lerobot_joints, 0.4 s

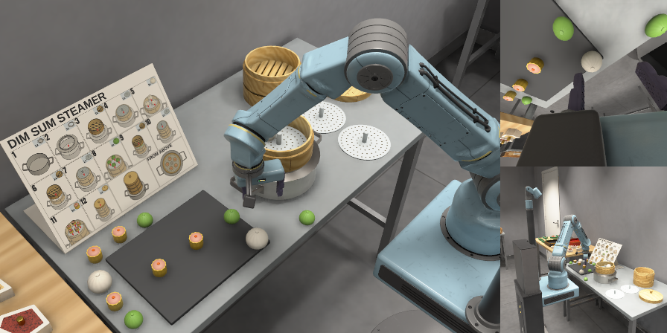R joints -45 42 -14 103 5 43 42, 482 299 133, 0 0 -100, -52 -85 0, 69. Torso joints 535. Base. Camera -120 917 1085, 49 -51 -70, -72 -70 1
{"j1.pos": -45.4, "j2.pos": 42.3, "j3.pos": -14.4, "j4.pos": 102.9, "j5.pos": 5.1, "j6.pos": 42.7, "j7.pos": 42.0, "grip.pos": 96, "t1.pos": 535.4, "forward.pos": 0.0, "left.pos": 0.0, "turn_left.pos": 0.0}

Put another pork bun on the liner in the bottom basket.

{"j1.pos": -51.7, "j2.pos": 47.9, "j3.pos": -15.0, "j4.pos": 103.3, "j5.pos": 11.8, "j6.pos": 36.8, "j7.pos": 53.1, "grip.pos": 96, "t1.pos": 535.4, "forward.pos": 0.0, "left.pos": 0.0, "turn_left.pos": 0.0}
